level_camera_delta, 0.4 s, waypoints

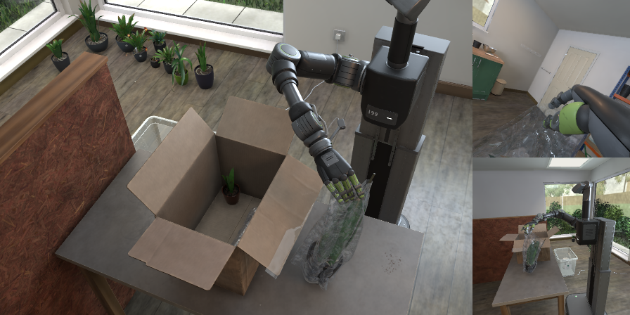R 240 975 774, 41 84 -36, 18 -46 -87, 8, tips 19 48 112, 25 86 113, 5 59 117, -11 63 112, -30 98 91. Camera 1416, -5 73 68, 100 7 0

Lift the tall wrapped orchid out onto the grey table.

R500499500500500500492t500516493i500501500m500487494r500500500l500500500
